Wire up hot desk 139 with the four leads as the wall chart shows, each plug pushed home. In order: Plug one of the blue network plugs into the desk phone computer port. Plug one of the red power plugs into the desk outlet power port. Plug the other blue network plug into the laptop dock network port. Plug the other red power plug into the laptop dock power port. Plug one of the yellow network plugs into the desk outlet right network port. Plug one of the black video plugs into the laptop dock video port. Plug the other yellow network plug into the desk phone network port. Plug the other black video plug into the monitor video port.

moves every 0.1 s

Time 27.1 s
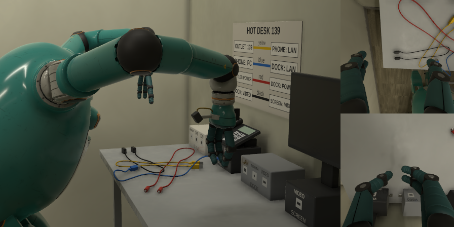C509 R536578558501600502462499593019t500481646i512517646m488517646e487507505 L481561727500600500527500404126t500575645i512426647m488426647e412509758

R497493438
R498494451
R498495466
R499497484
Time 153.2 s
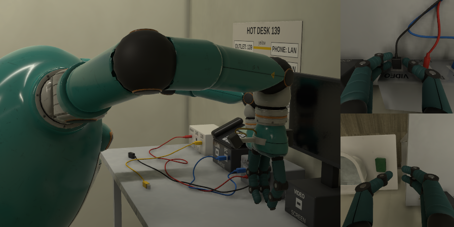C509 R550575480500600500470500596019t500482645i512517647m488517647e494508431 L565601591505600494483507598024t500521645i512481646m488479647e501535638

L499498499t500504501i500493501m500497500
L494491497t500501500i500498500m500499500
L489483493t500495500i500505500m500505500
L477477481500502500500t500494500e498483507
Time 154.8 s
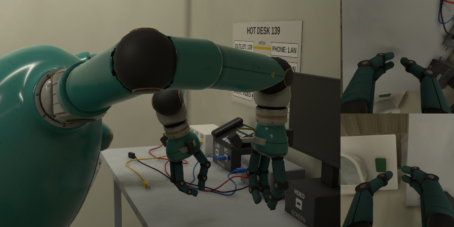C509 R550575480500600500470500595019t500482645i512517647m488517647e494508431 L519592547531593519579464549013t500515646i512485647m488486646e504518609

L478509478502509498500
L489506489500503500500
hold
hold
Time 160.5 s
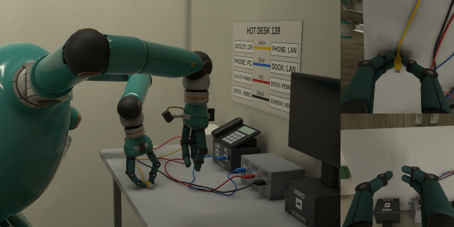C509 R518575545500600500470500595019t500482645i512517647m488517647e462508497 L485611617518598508589480541013t500517646i512487646m488486646e473531684

L506504503493500513500i500497501
L506504503495500512500i500502501m500498501
L504504502497500507500
Li500504500
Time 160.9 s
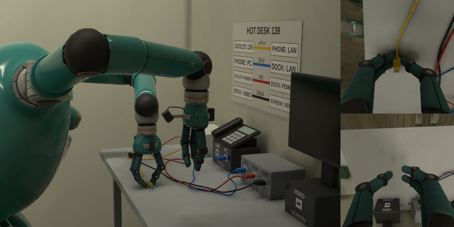C509 R519575545500600500470500595019t500482645i512517647m488517647e462508497 L486611618502600501591498542012t500515646i512487647m488484647e472534689

Lt500496499i500502499m500503499
Lt500487494i500509496m500510496
Lt500479490i500515493m500517493
Lt500477488i500517492m500518492
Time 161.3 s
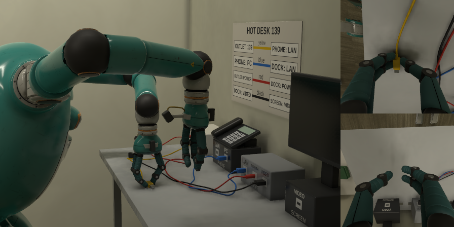C509 R519575545500600500470500595019t500482645i512517647m488517647e462508497 L487611618502600501591498542009t500513645i512489646m488485646e472534689

L499498501t500479489i500516493m500517493
L500492501e500492501
L500482500e500486502
L500476500e500484502
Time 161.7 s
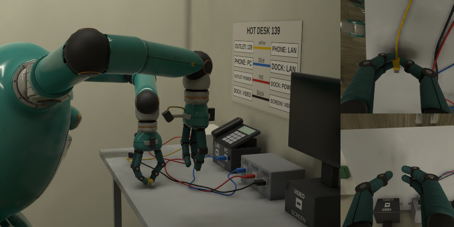C509 R519575545500600500470500595019t500482645i512517647m488517647e462507497 L487607618502600501591498542008t500512644i512489645m488486646e472531690

L500476500
L500479500
L500488500
L500496500
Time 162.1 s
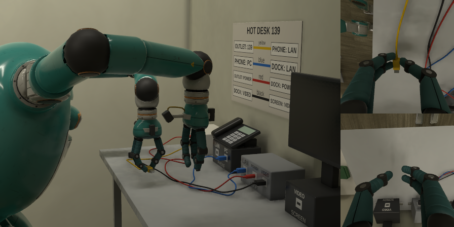C509 R519575545500600500470500595019t500482645i512517647m488517647e462507497 L487599618502600500591498542008t500512644i512489646m488486646e472526691

L500500500
hold
hold
L504497511500495500500
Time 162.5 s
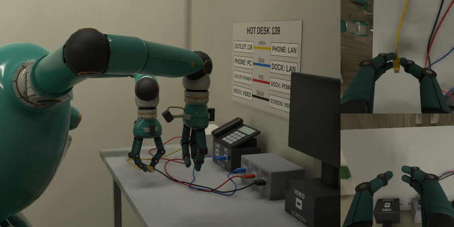C509 R519575545500600500470500595019t500482645i512517647m488517647e462507497 L487599618502600501590498543008t500512644i512489646m488486646e472526691

L509493523500489501500
L514491534499482501500
L517490540499476501500
L517490541499472501500e489492532
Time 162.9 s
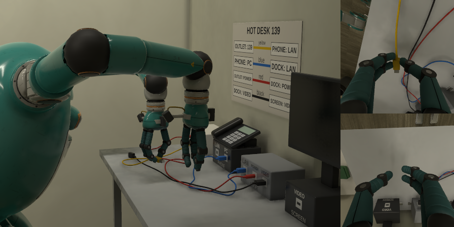C509 R519575545500600500470500595019t500482645i512517647m488517647e462507497 L492595631501600500577500564008t500512644i512489646m488486646e469524703

L517492537499471501500e488493530
L517495535498472501500e489497525
L517496534498472501500e489498523
L518498533499472501500e490498519
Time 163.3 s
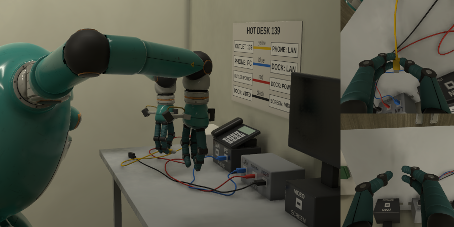C509 R519575545500600500470500595019t500482645i512517647m488517647e462508497 L501592649500600497538503592008t500512644i512489646m488486646e464522715

L519500533499471500500
L521502534499471500500
L524503535498472500500
L529506537498473500500
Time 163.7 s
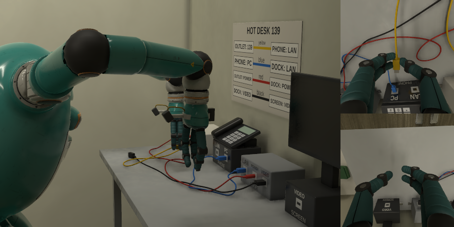C509 R519575545500600500470500595019t500482645i512517647m488517647e462508497 L511593664502600495496505600008t500512644i512489646m488486646e460523722

L534510538499476499500
L540515534500485499500e504510495
L542518528e510512485
L533515516500499500500e510511483
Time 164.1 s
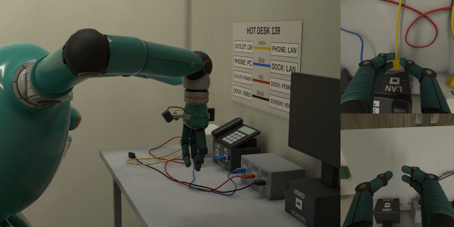C509 R519575545500600500470500595019t500482645i512517647m488517647e462508497 L528599677503600495477506597008t500512644i512489646m488486646e461528720

L521510507
L509505501
hold
hold
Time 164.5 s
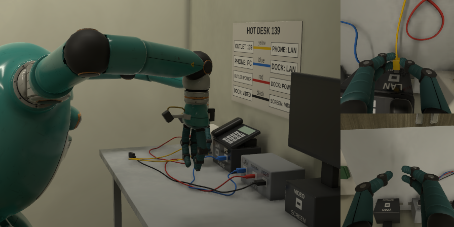C509 R519575545500600500470500595019t500482645i512517647m488517647e462508497 L531601678503600495477506597008t500512644i512489646m488486646e464530716

L500500500
L501500500
L504500499500500499500
L506500498
L506500498500501499500
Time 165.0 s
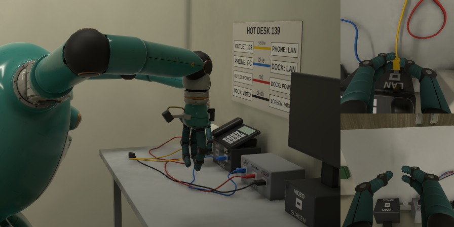C509 R519575545500600500470500595019t500482645i512517647m488517647e462508497 L533601677505600495477506597008t500512644i512489646m488486646e464530715

L505500498
L502500498500500499500
hold
hold
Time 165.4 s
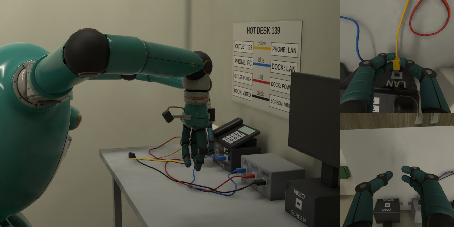C509 R519575545500600500470500595019t500482645i512517647m488517647e462508497 L534601677506600495478506597008t500512644i512489646m488486646e464531714

L500500500
Lt500478488i500517492m500519492
L502500501t500476487i500518491m500520491
L503499501
L503499501i500519491
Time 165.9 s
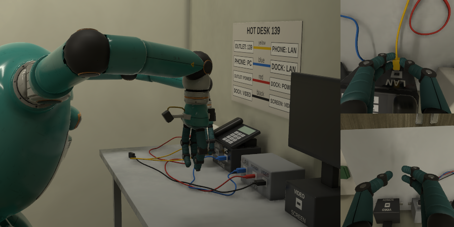C509 R519575545500600500470500595019t500482645i512517647m488517647e462508497 L534601677506600495478506597007t500512644i512489645m488486646e465531714

hold
L503500501
L504501501
L504501501
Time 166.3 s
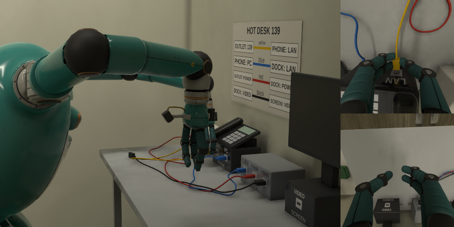C509 R519575545500600500470500595019t500482645i512517647m488517647e462508497 L536601677506600495478507597007t500512644i512489645m488486646e465531713

L505500501
L507500502501498498500
L510500503502496496500
L513500504501496496500
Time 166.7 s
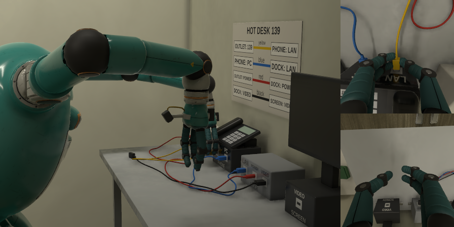C509 R518575545500600500470500595019t500482645i512517647m488517647e462508497 L538601678508600496476506597007t500512644i512489645m488486646e466531711

L513500505
L512499505
L508499504
L504499503
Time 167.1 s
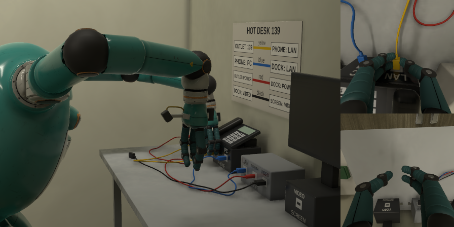C509 R518575545500600500470500595019t500482645i512517647m488517647e462508497 L539601678508600496474506596007t500512644i512489645m488486646e466532710

L501498502
L500499501
hold
hold
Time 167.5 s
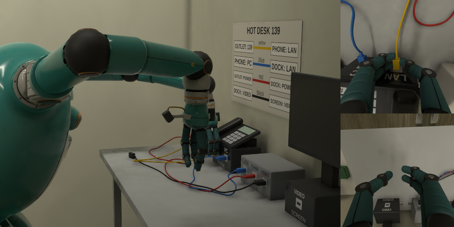C509 R519575545500600500470500595019t500482645i512517647m488517647e462508497 L539601678510599496474506596007t500512644i512489645m488486646e466532712

R494502514499497500500t500501500m500499500 L501499501500500500500i500518492
R488504530498493499500t500504499i500497499m500497499 L501499500t500483491i500512494m500514494
R482506546498489499500t500501500i500499500m500499500 Lt500497498i500501499m500504498
R478507555497485499500 L500498500t500507501i500492501m500496501
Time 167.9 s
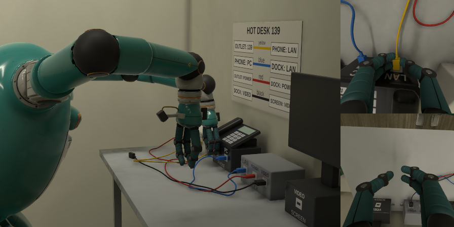C509 R514577557501600498461502592015t500484645i512516646m488515646e468508500 L539601678509599496474506596009t500513644i512489645m488485646e466532711

R477507560496482498500 Lt500508501i500491501m500495500
R476506561496480497500e541500536 L499497500t500508501i500491501
R475506561496478497500e542498544 L494491501t500504501i500496501
R476506560496476497500 L487483506t500500501i500500501m500499500
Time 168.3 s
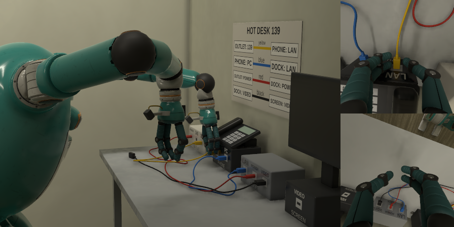C509 R505579580506600493439509579016t500483645i512516646m488516647e486508515 L539600678510599496474506596023t500521645i512480646m488481646e465530713

R476506560496475496500 L473477519t500493498i500506499m500505499e480480534
R475506561497474495500 L461475533t500498500i500503500m500502501e468476547
R475506560498473495500 L455477541501500501500t500492497i500506498m500505499
R475506560498473495500 L453482544t500502501i500499500m500500501
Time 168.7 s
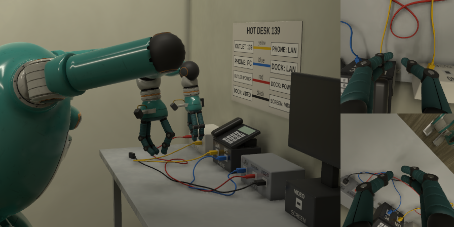C509 R495582606515598491415518550016t500483645i512517647m488516647e501510544 L526590688510599496474506596017t500517645i512483647m488483646e453522731

R476506560498473494500e512502574 L454486545500500502500
R476506560499472493500e504502572 L454489547500500503500m500498501
R476507559500473493500e498502566 L454491548501500503500m500499500
R475507559501473494500 L455491547501500503500
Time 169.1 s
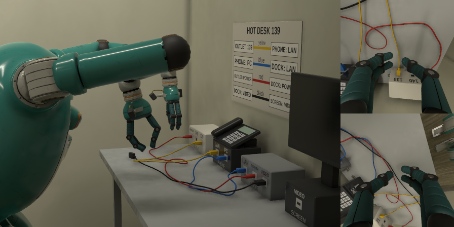C509 R484585636529596498405529506016t500483645i512517647m488516647e504511575 L504584711507600497474504596019t500519646i512483646m488483647e433517747

R476508559501474494500 L455492547501500503500
R476508559502475494500 L455492548502500503500e449489517
R476508559502476495500 L455494548e450487512
R476509559502477495500 L456493548501500502500e450491509
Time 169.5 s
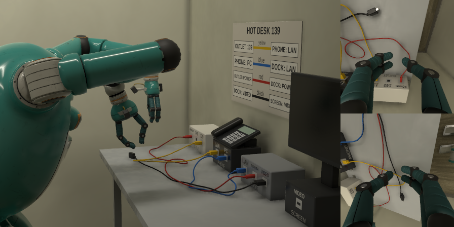C509 R473589663535593511412537471016t500483645i512517647m488516647e497514600 L484581732504600499473502596019t500519646i512483646m488483647e410512755

R477510558503480496500 L456493548501500503500e453492505
R477512559503482497500 L455494548501500503500
R477513559503484497500 L457492548501500502500
R478514556503488497500 L458493546
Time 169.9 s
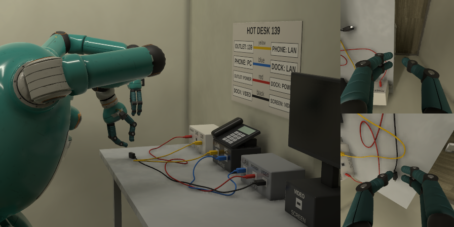C509 R465593686536591522424542451016t500483645i512517647m488516647e486519619 L467578751501600500473501596019t500519646i512483646m488483647e390509756

R483513544502493499500 L466494536501500501500
R489509530e480508519 L476495525
R496505515 L488497512
R499502505
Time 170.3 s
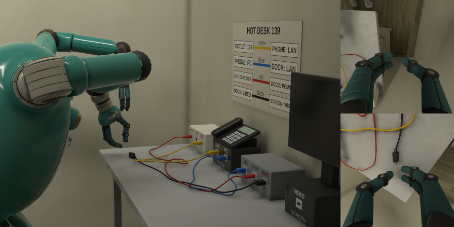C509 R458598703535590527429544445016t500483645i512517647m488516647e477524628 L454576765500600500473500596019t500519646i512483646m488483647e380507755

hold
L501500500
hold
hold
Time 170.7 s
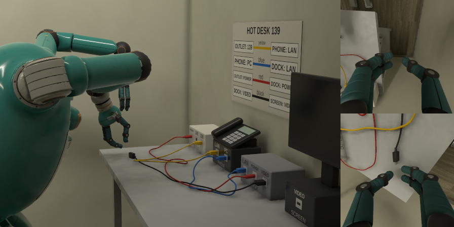C509 R458598703535590527429545445016t500483645i512517647m488516647e477524628 L454576765500600500473500596019t500519646i512483646m488483647e380507755

R507505492500501500500
R513511485
R515516484501501500500
R512517487501501500500
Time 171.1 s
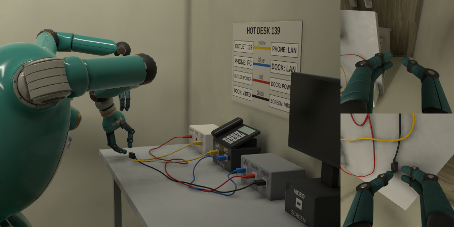C509 R463603698536589527428545447016t500483645i512517647m488516647e481525624 L454576765500600500473500596019t500519646i512483646m488483647e380507755

R507514493
R503509499500501499500
R503505502
R503504503501500499500
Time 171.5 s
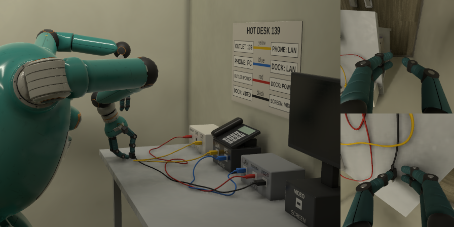C509 R465607697537589527428546448016t500483645i512517647m488516647e482528623 L454576765500600500473500596019t500519646i512483646m488483647e380507755

R504503503
R504503503
R505504504499500501500
R505504504498500502500
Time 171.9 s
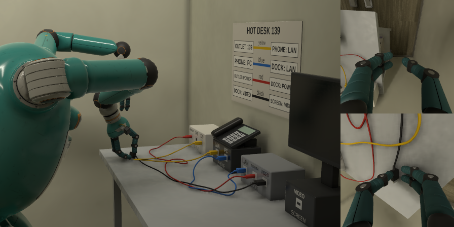C509 R467607699537589528428546448016t500483645i512517647m488516647e482529623 L454576765500600500473500596019t500519646i512483646m488483647e380507755

R505505504496500505500
R505506504495500507500
R504506504494500508500
R503505503493499509500
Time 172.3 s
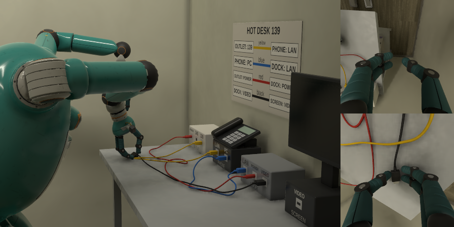C509 R469609700528594521424535445019t500480646i512516646m488516647e482530623 L454576765500600500473500596019t500519646i512483646m488483647e380507755

R502505502492499511500t500505499
R504503503491500511500
R504503503491500511500t500504499m500501500
R504503503492500511500
